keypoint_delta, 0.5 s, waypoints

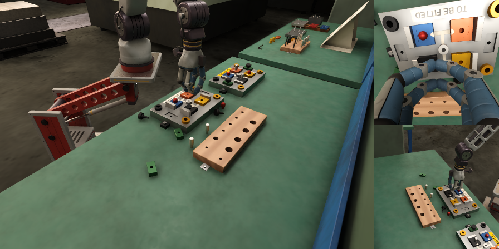R 24 396 724, 1 100 -6, 68 4 73, 0, tips 19 -7 143, 18 4 142, -18 5 143, -18 -5 143. Base. Camera 503, 1 61 79, 100 -2 0

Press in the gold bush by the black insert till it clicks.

R486523403482499498514498474t500494503i500509504m500508503r500492503 B500500500
